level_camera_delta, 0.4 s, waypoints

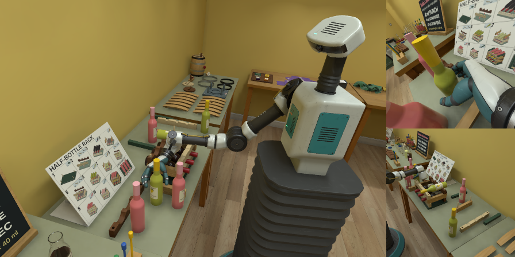R -111 791 888, 19 58 -80, -97 0 -23, 77, tips 15 1 125, 21 93 126, 4 93 125, -13 93 122, -28 94 107. Base. Camera 902, 4 48 87, 100 -7 0

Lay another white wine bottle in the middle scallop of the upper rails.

R501503497500500500492t500504500i500496500m500495500r500496500l500496502 B500500500
